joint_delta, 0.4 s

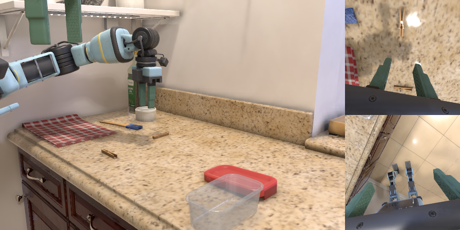R joints 161 24 -90 85 -51 110 -112, 424 -106 349, 0 0 -100, 0 -100 0, 110. L joints 145 75 -104 91 -81 103 -125, 465 505 131, -1 -2 -100, 62 -78 1, 41. Torso joints 398. Camera 591 -547 347, -4 97 -23, 100 4 0

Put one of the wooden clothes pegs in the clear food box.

R499501500501500500500500 L457471449381484415510500
